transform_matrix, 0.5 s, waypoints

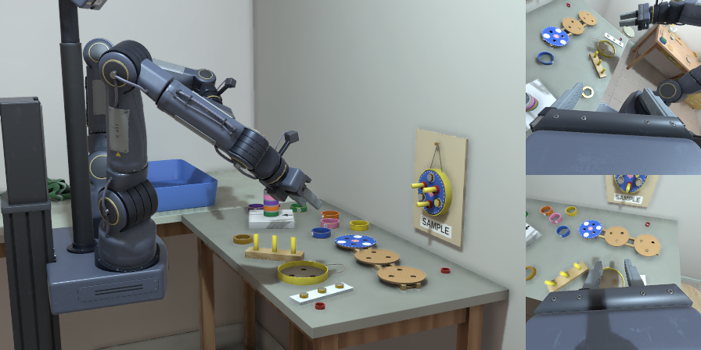R 449 -377 189, 73 22 -65, 33 -94 5, 40. L 371 37 289, 2 -80 -60, -86 -33 40, 110. Base. Camera -172 -1765 579, 34 92 -21, 94 -35 -1
right matrix: 0.600 0.330 0.729 0.449 0.251 -0.943 0.221 -0.377 0.760 0.050 -0.648 0.189; gripper: 0.040
left matrix: 0.518 -0.855 0.022 0.371 -0.504 -0.326 -0.800 0.037 0.691 0.403 -0.600 0.289; gripper: 0.110
base: 0.000 0.000 0.000

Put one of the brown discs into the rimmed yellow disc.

right matrix: 0.677 0.288 0.677 0.611 0.207 -0.958 0.200 -0.341 0.706 0.004 -0.708 0.087
left matrix: 0.517 -0.856 0.022 0.371 -0.505 -0.325 -0.800 0.037 0.692 0.402 -0.600 0.289
